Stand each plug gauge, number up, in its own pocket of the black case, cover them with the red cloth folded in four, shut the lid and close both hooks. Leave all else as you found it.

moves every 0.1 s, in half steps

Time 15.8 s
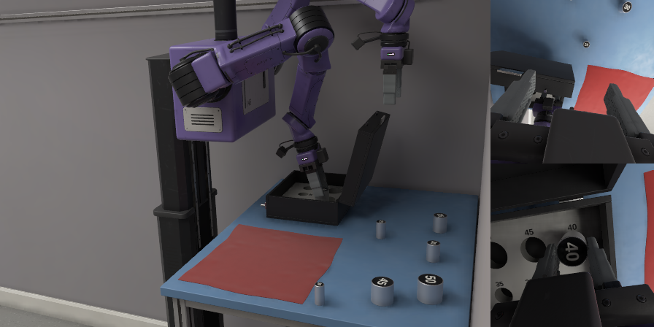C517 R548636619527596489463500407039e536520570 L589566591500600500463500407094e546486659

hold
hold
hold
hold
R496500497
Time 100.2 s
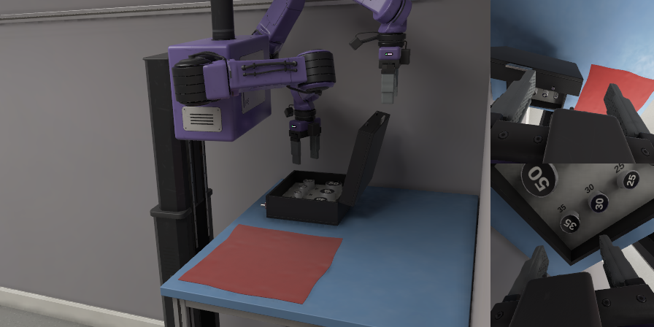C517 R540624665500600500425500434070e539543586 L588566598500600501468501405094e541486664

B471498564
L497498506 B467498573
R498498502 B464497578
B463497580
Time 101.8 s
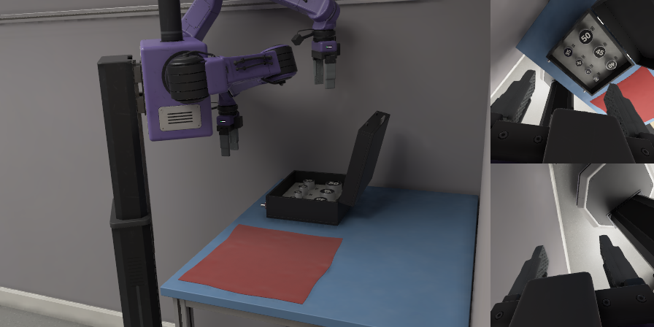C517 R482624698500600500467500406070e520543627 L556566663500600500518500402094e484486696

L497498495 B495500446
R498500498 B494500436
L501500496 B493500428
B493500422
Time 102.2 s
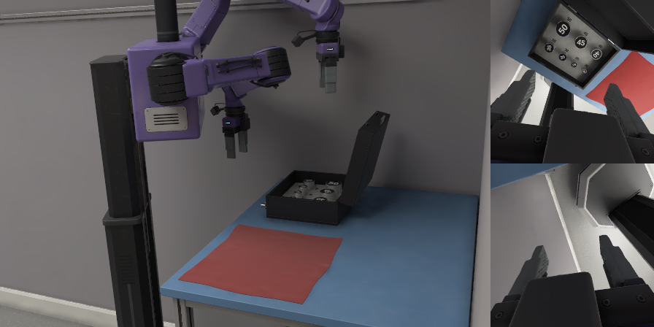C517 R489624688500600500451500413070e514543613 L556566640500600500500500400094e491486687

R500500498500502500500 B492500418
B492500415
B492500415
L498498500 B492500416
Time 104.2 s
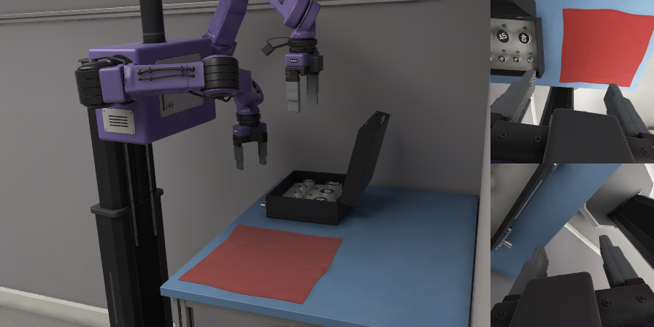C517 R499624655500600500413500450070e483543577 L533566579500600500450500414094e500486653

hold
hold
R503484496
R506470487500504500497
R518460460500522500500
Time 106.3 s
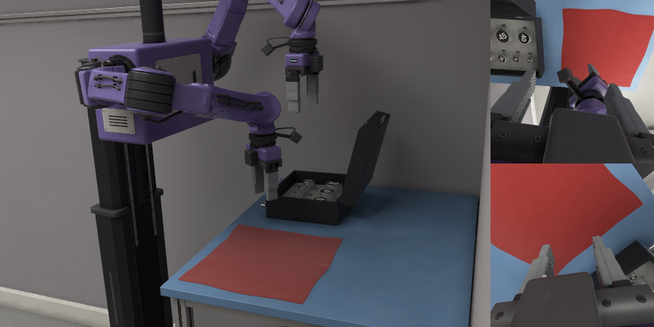C517 R508620576500600501456500590053e450542518 L533566579500600500450500414094e500486653

Re483466491
Re503450507
R508500485500510500497e508438513
R527500458500530500500e504450511
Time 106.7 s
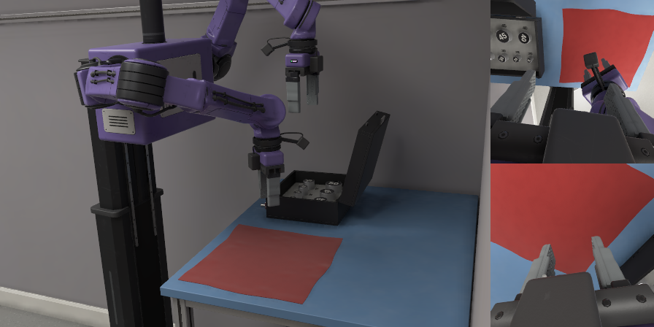C517 R509621568500600500470500595051e449537518 L533566579500600500450500414094e500486653

R550502423500552500500e505468509
R574506400500572500500e509492507
R591508394500580500496
R602506402500582500500
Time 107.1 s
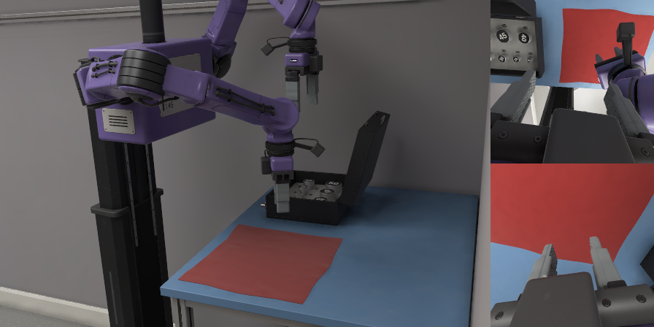C517 R518621555499600500501500600046e450533519 L532565579500600500450500414094e500486653

R602500416498576500500
R584492438498562500500
R561486459498546498500 L498500502500502500500
R534486477500528498500 L492504499500508500500
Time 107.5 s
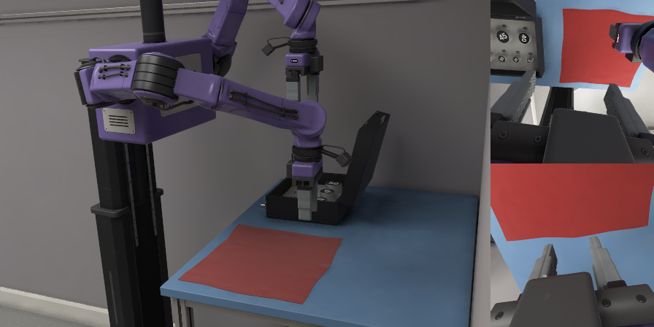C517 R530621544499600500534500594046e456536523 L533566579500600500450500414094e500486653

L486510498500518500497
L479518495500532500500
L471526494500544500496
L463536492500558500500
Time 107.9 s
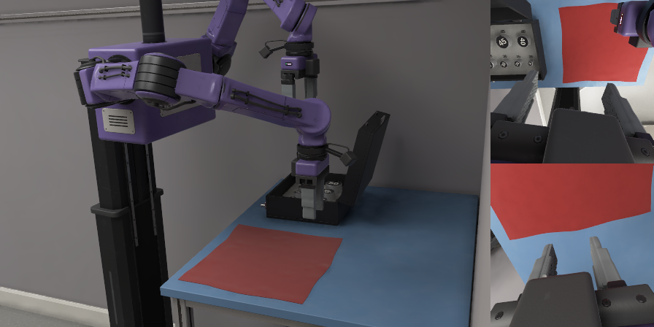C517 R533620542500600501542499591046e456537523 L530568579500600500439500421088e501486653

L455544491500570500496
L451548491500578500500
R500500500 L449548488500582500497
L447550488500582500500
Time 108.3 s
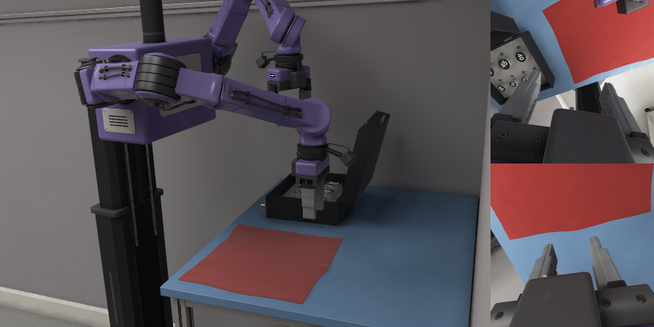C517 R533620542500600501542500591046e456537523 L523575578500600500414501450081e503488653

L447550488500582500496
L447550488500582502500
L447550490500582502497e530526490
L447550490500582502500e530528488
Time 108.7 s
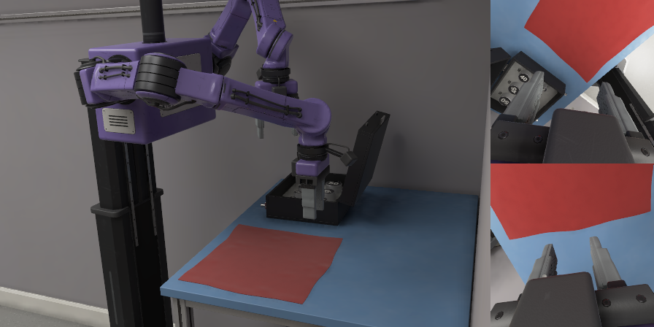C517 R533620542500600501542500591046e456537523 L515582576500600501400500491074e507491651

L447550490498582500496e528530486
L447550488498582500500
L447550488498584500497
L447550488500582500500
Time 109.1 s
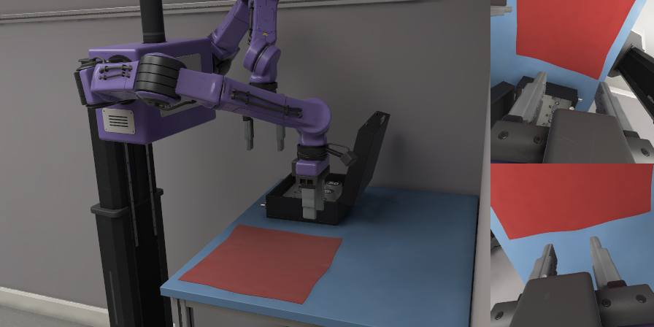C517 R533620542500600500542500591046e456537523 L507590575500600500406500534067e511496648

L447550488500582500496
L449552488500582500500
L449552488500582500497
L447552488498582500500
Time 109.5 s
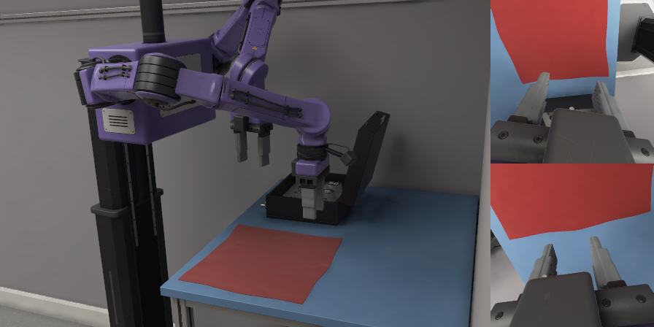C517 R533620542500600500542500591046e456537523 L500597573500600501425500567060e513501644

L447550490498582500496e518546472
L447550490498584500500
L447550490500584500497
L447550488500582500500
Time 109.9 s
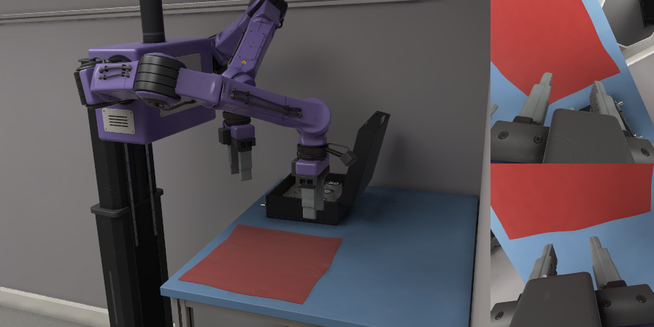C517 R533620542500600500542500591046e456537523 L491606571500600500466500594053e515508640

L447550488500582500497
L447550488500582502500
L449548488500580502500
L455544491500572500500e504552474
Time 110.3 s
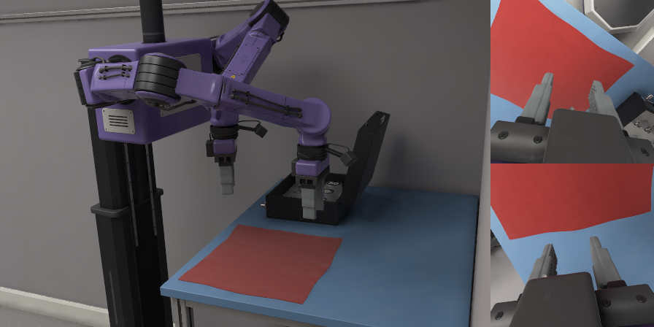C517 R533620542500600500542500591046e456537523 L483613570500600501509499600050e515516635

L461538492498562500496
L469530493498548500500
L477524494498536500500
hold
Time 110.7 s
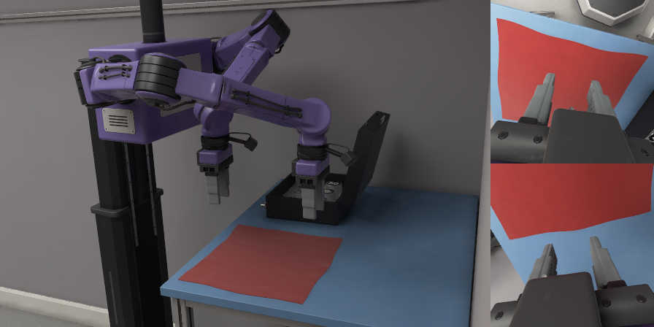C517 R533620542500600500542500591046e456537523 L478619569500600500538500593046e515522631

hold
L498502500500504500500
hold
hold
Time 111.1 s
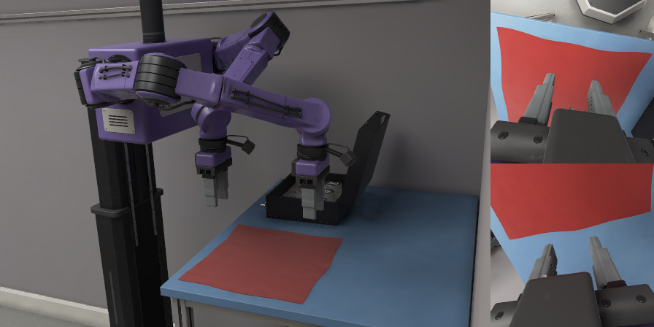C517 R533620542500600501542500591046e456537523 L477620568500600500542500591046e515523631

hold
R502516500 L500516500
R502536498 L500538500
R505574495 L501574496e502556484
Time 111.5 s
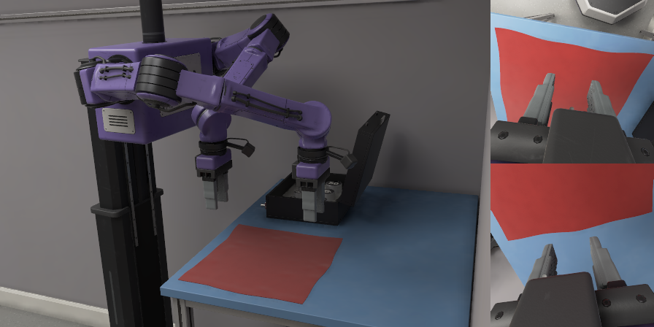C517 R534622542500600500542500591046e457537524 L477622568500600500542500591046e515524630

R507606491 L501606494e513600484
R510628489 L499626494e520638489
R509632491 L501632494
R507620495 L501620496e508636503
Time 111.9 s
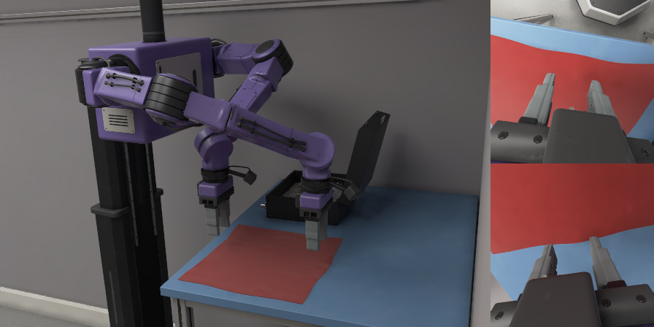C517 R535641541499600501542500591046e460547526 L477640567500600501542499591046e517541628

R502602498 L498604500e499612504
R500574498498500498500 L498576502
R500550498 L500552502
R500528498 L500528500
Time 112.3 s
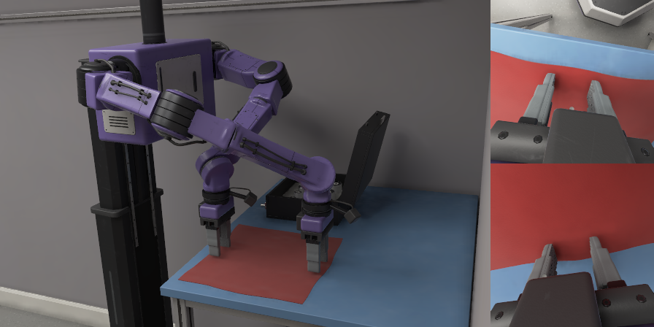C517 R535652540500600500542500591046e462556529 L477652567500600500542500591046e516555628

R500514500 L500514500
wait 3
L500504500
R500504500
R500506500
L500506500
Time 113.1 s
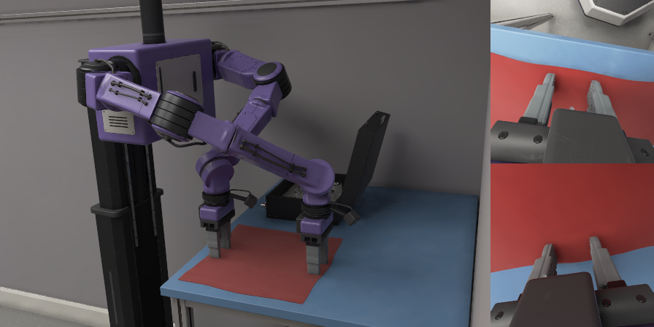C517 R535653540500600500542500591046e463557530 L477653567500600500542500591046e516556628

R500506500500500500490 L500506500500500500490
R500506500500500500490
R500508500500500502490 L502506500500500500490
R500508500502500502490 L500506500500500500490
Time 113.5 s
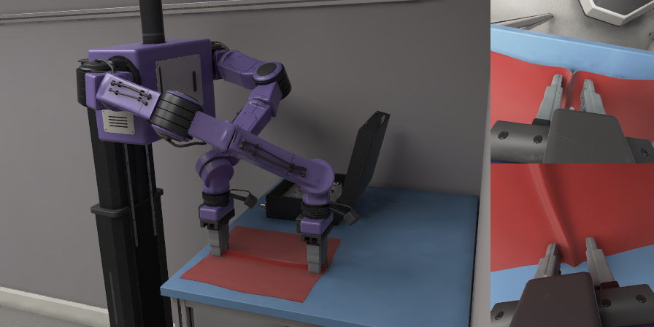C517 R535653540501600500542500591031e463557530 L477653567500600500542500591027e516556628

R498508500502500502490 L500506500500500500490
R500508500502500500490 L500506500500500500490
R500508498500500500490 L502506500500500500491
R500508498500500500491 L500506500500500500492
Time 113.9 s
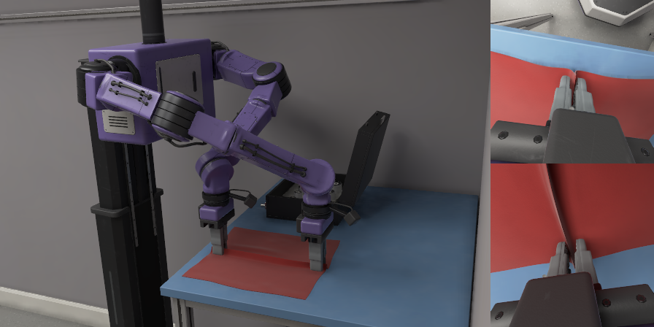C517 R535653541500600500542500591013e463557530 L477653567500600500542500591008e516556628

R498508498500500500494 L500506500502500500495
L502506500
R500506500
R500508500
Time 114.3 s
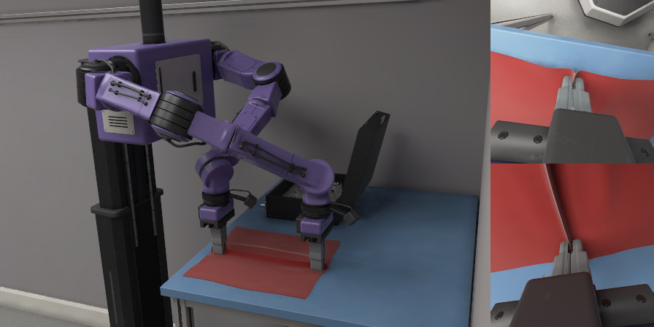C517 R535653540501600500542500591004e463557530 L477653567500600500542500591003e516556628

L502506500500500500500
R500508500500500502495
hold
hold
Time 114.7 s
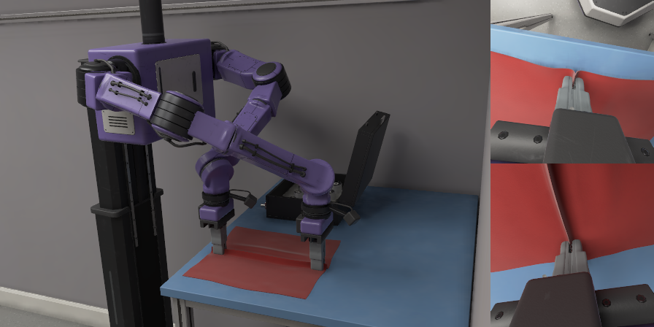C517 R535653540501600499542500591002e463557530 L477653567500600500542500591003e516556628

hold
R500494500 L502492500
R500476500 L502474500
R498444498 L502442498
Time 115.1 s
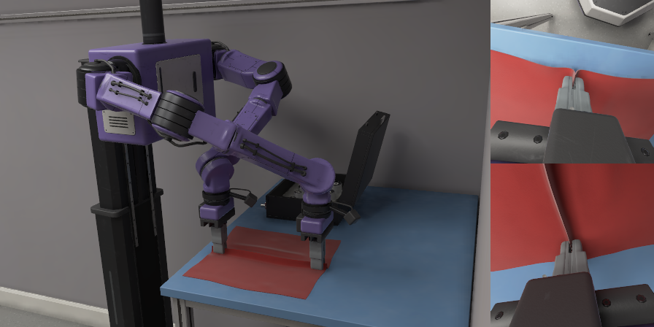C517 R535652540500600500542500591002e463557530 L477651567500600500542500591003e516555628

R499410496 L499410496
R495386493 L497388493e517432509
R494376489 L494378489
R492372485 L492374485
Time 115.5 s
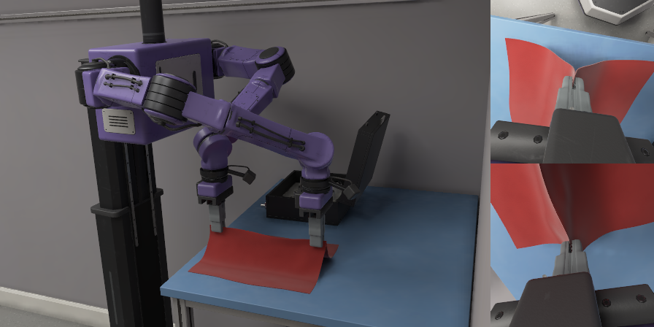C517 R535635539501600499542500591002e460547526 L477635566500600500542500591003e519546629

R491374480 L493374481e499434504
R491374478 L491376478e495438503
R489380480 L489382478e493446503
R491398482 L491402482
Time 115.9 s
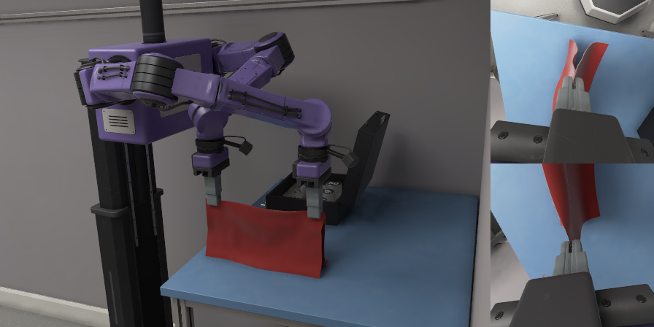C517 R534619536500600500542500591002e455537522 L476619563500600500542500591003e518536630

R492424487 L492426487
R497454491 L495456493
L499478496
hold
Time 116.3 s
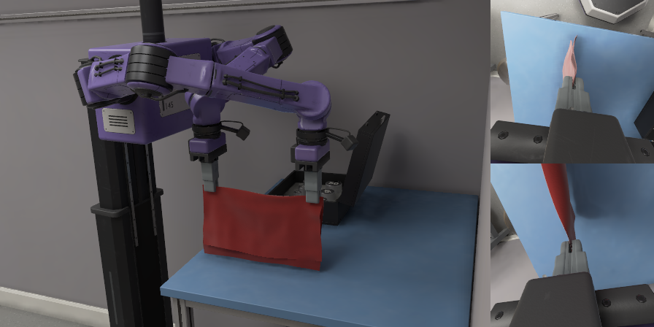C517 R533609535500600500542500591002e453532522 L475609561500600500542500591003e517531630

R500498500
hold
hold
hold
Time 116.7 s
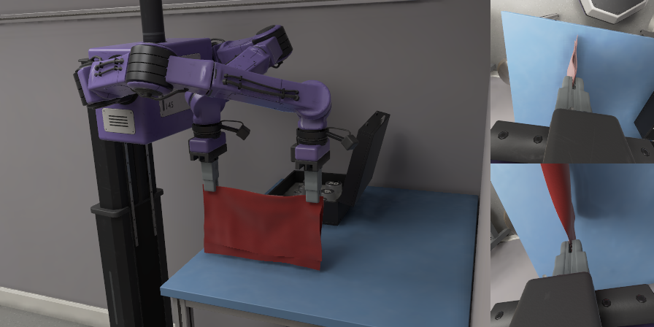C517 R533609535500600500542500591002e453531522 L475609561500600500542500591003e517531630

hold
hold
hold
hold
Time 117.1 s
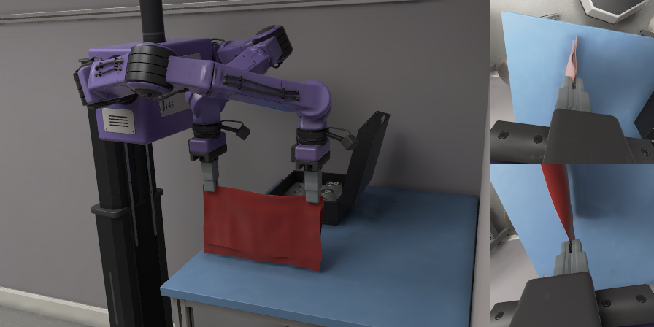C517 R533609535500600500542500591002e453531522 L475609561500600500542500591003e517531630

hold
hold
hold
hold
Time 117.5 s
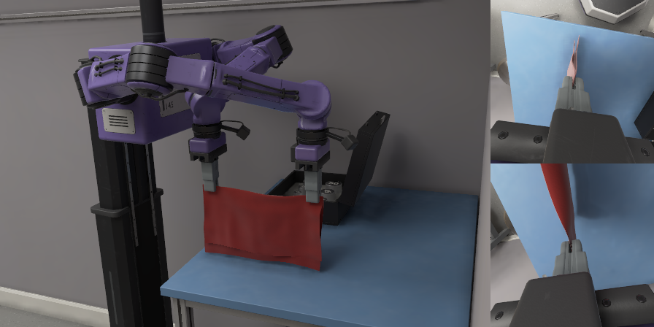C517 R533609535500600500542500591002e453531522 L475609561500600500542500591003e517531630

hold
hold
hold
hold
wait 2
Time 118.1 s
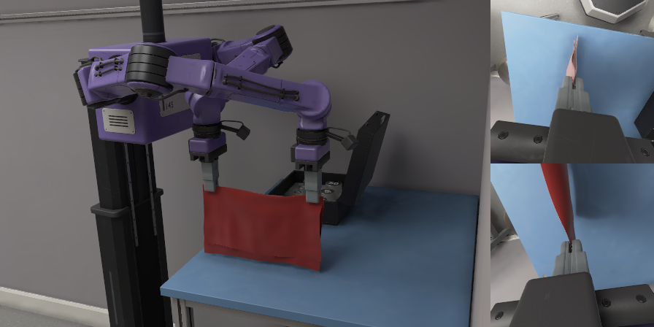C517 R533609535500600500542500591002e453531522 L475609561500600500542500591003e517531630

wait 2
R506504513 L506502515
R512510530 L512510530
R522522554 L522522554
R529536573 L529538573e549508548
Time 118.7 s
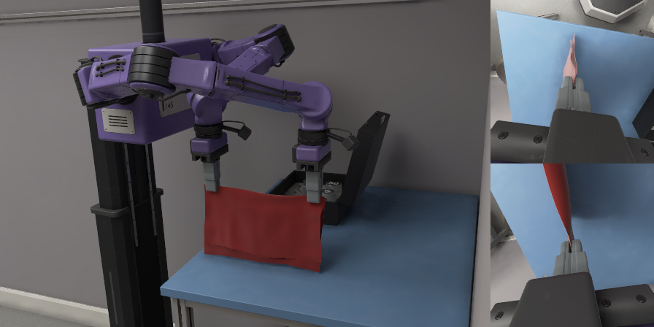C517 R534610538500600500542500591002e455532523 L476610564500600500542500591003e520530632

R536552584 L534554582e553514552
R536566586 L536566586e551522552
R536574582 L534574582e545524549
R533578578 L532578580e541524549
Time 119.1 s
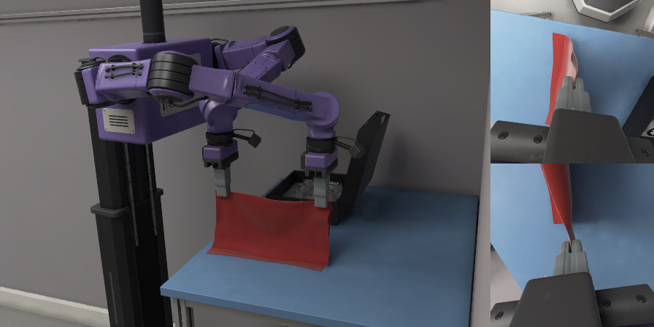C517 R540619550499600499542501591002e463537529 L482619577500600500542500591003e527533640

R533580578 L531580577e538530546
R533580578 L531580577e536534546
R533580578 L533580578
R533580578 L533580578
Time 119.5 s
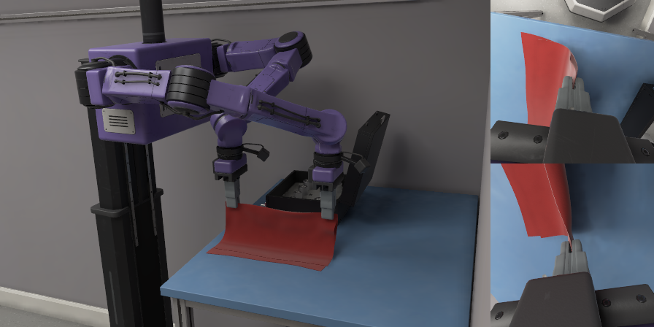C517 R545631562499600500542501591002e471546538 L487631588500600500542500591003e533537647

R531582577 L533580578
R531580575 L531580575
R530576571 L529574573e525538548
R528568567500500498517 L526566567500500500517
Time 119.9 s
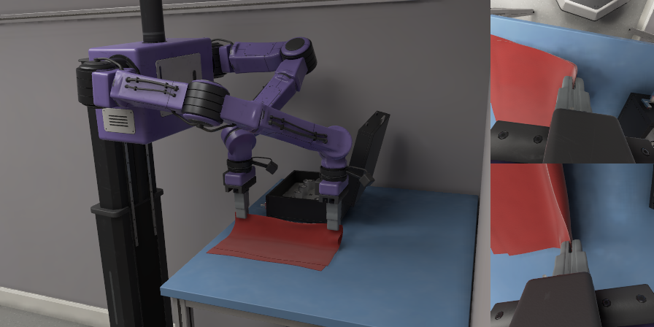C517 R550643573499600500542500591002e476555551 L492643600500600500542500591003e537542653

R524548556 L524548558
R519526547500500498528 L517526545500500500517
R515494535 L515494535
R512470526500500498534 L510468526500500500505
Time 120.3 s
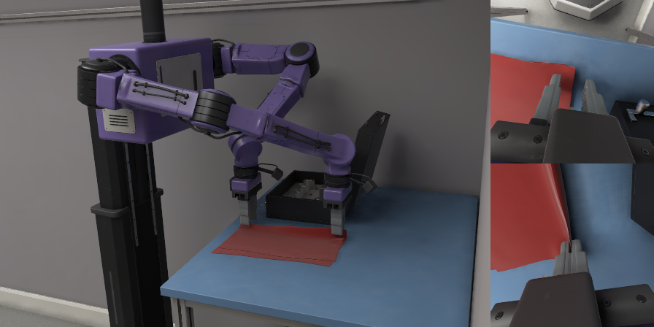C517 R554649581500600500542500591002e479561561 L496649607500600500542500591031e540545659

R509454520 L509454520
R506450515 L506452515e508468529
R505462509 L504464511
R501478504
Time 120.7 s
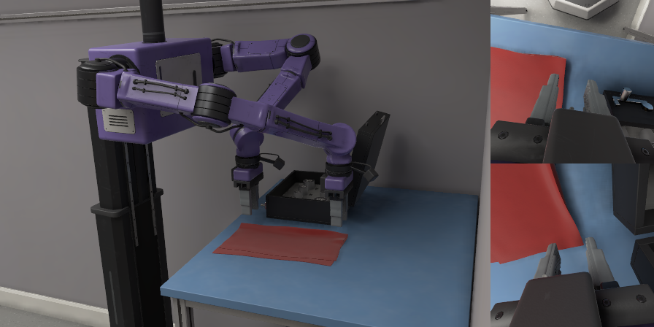C517 R555642584500600500542500591036e479557561 L497642610500600500542500591036e541540664

hold
hold
hold
R498486500
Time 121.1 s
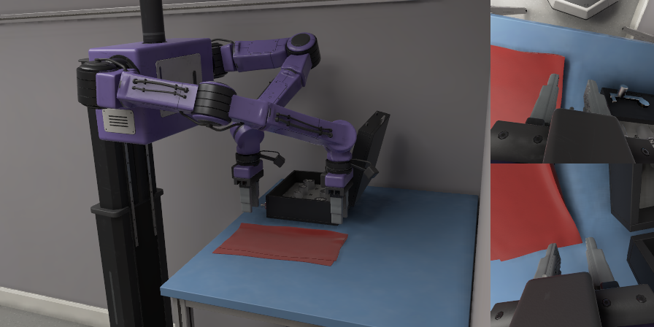C517 R555641584500600500542500591036e480557560 L497641610500600500542500591036e542539664

R498470498
R495452491500508500500
R490442484500518500506 L498498500
R476436474500538502500 L498484500
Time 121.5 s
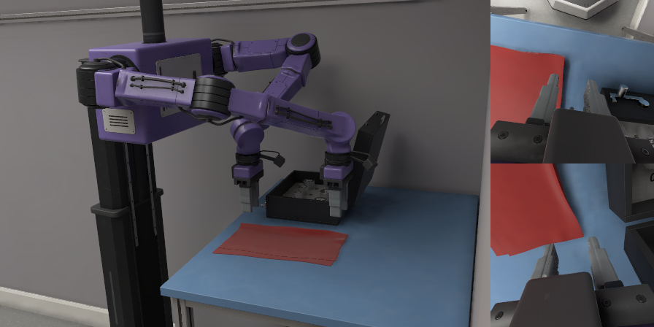C517 R554636583501600500545500590042e479553557 L497641611500600500542500591036e541539664

R461434466500556502504 L498470498500498500503
R441440459500570502500 L500456498500488500500
R427452459500578500505 L500448498500474500504
R415466459500580500500 L507442495500456500500
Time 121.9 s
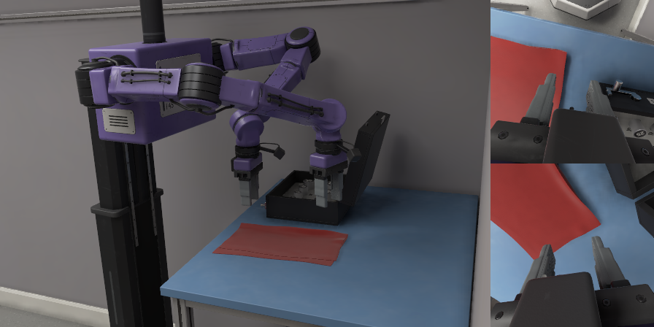C517 R547627577500600500570500571051e475544545 L497636610500600500538500593043e541535665

R409478460502582500505 L513438492500440500504e495452517
R405488461502582502500 L527440484500428500500e494456515
R405496461502582502504 L538448477502422500505e494460513
R403502461500580502500 L547456471502420500500e493464507
